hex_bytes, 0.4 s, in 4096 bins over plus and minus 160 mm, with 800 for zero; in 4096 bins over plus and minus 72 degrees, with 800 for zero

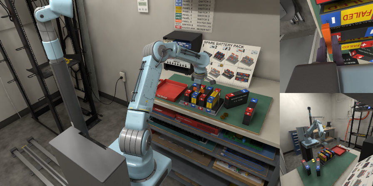R 298 679 1042, 1 100 0, 60 0 80, 11. Base. Camera 836, -5 54 84, 100 9 0

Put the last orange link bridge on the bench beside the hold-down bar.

B737E17EA800800800FFF800800800
